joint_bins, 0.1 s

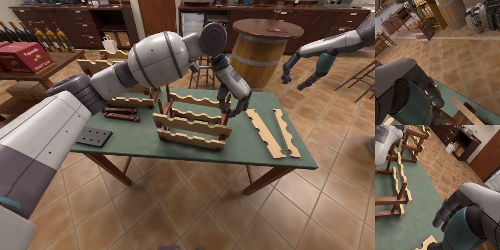R joints 118 76 -78 111 98 -66 -5, 668 -355 335, 0 0 -100, 77 64 0, 31, tips 21 32 153, 29 83 154, 5 84 155. L joints 102 24 -70 102 105 -77 -44, 588 -127 240, 1 -4 -100, 48 88 -3, 9, tips 22 -41 153, 30 -70 154, 5 -70 154. Torso joints 442. Base. Head 5 50. Camera 211 7 592, 64 5 -77, 8 -100 0

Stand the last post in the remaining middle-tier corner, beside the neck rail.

128 128 128 128 128 128 128 67 128 128 128 128 128 128 128 128 128 131 133 130 132 129 129 136 63 128 131 128 128 124 128 129 124 128 128 128 128 128 128 128
